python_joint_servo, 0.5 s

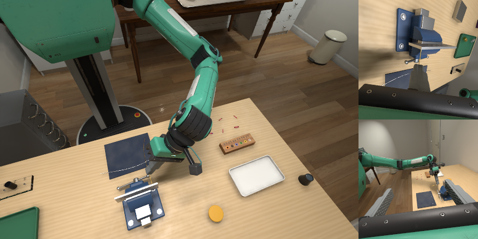R joints 16 41 27 122 -58 86 -35, 436 -313 361, 23 97 -12, 97 -22 5, 110. L joints 59 28 -57 83 -91 77 34, 656 53 100, -3 -62 -79, -16 -77 61, 0. Torso joints 659. Camera 864 7 632, -50 32 -80, 49 87 5
right.servo_j([0.277, 0.708, 0.469, 2.126, -1.004, 1.497, -0.610])
right.gripper.move(0.110)
left.servo_j([1.037, 0.488, -0.991, 1.457, -1.589, 1.341, 0.595])
left.gripper.move(0.000)
torso.move(0.659)

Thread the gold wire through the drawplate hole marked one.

left.servo_j([1.055, 0.470, -0.999, 1.420, -1.590, 1.356, 0.588])
